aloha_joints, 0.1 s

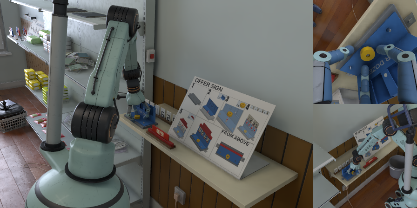R joints -44 29 108 -26 30 54, 372 341 892, 20 3 -98, 96 18 20, 52, tips 0 -34 146, 30 18 147, -29 17 146. Torso joints 263. Base. Camera -404 -780 1527, 57 72 -38, 79 -61 3
[-0.771, 0.506, 1.885, -0.447, 0.518, 0.948, 0.37, 0.000, -0.034, 0.146, 0.030, 0.018, 0.147, -0.029, 0.017, 0.146, 0.263, 0.000, 0.000, 0.000]

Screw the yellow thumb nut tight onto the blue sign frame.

[-0.771, 0.506, 1.884, -0.445, 0.520, 0.947, 0.35, 0.000, -0.031, 0.146, 0.028, 0.016, 0.147, -0.027, 0.016, 0.146, 0.263, 0.000, 0.000, 0.000]
